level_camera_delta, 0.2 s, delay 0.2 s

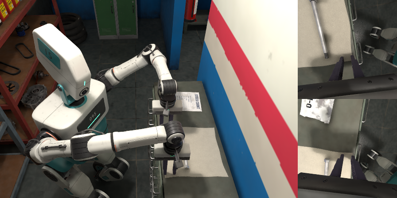R 85 887 486, 0 100 0, -100 0 -2, 26. L 80 888 713, 0 100 0, -100 0 -1, 26. Base. Camera 914, 0 70 72, 100 0 0

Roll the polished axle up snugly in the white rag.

R499516499 L501516500500500500500
